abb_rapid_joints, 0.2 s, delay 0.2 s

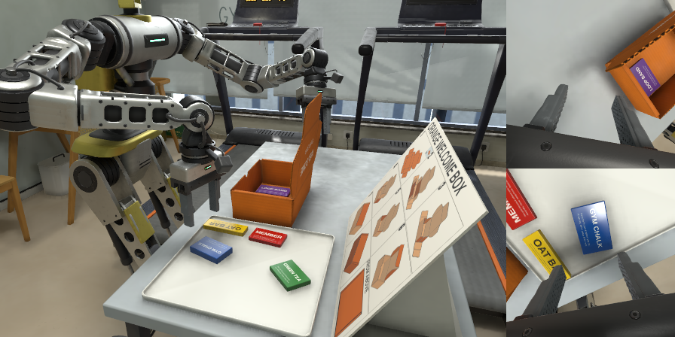R joints 56 69 -71 111 75 -81 58, 384 -324 844, 0 1 -100, -30 -96 -1, 66. L joints 53 28 -42 83 67 -89 -12, 541 128 913, 15 -40 -91, -76 -63 15, 56. Torso joints 409. Base. Camera 706 -935 1219, -30 88 -38, 95 32 -1
T_ROB_R: MoveAbsJ [55.8,69.4,-70.9,110.7,74.6,-81.5,57.5], vmax, fine, tool0;
T_ROB_R: g_MoveTo 66.0;
T_ROB_L: MoveAbsJ [53.3,28.3,-41.9,83.3,66.6,-89.1,-12.1], vmax, fine, tool0;
T_ROB_L: g_MoveTo 56.4;
Set_torso [409.1];
Set_base [0.0,0.0,0.0];

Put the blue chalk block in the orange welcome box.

T_ROB_R: MoveAbsJ [55.4,67.3,-71.3,106.1,73.8,-80.9,55.6], vmax, fine, tool0;
T_ROB_R: g_MoveTo 69.0;
T_ROB_L: MoveAbsJ [53.3,28.3,-42.0,83.1,66.6,-89.1,-12.2], vmax, fine, tool0;
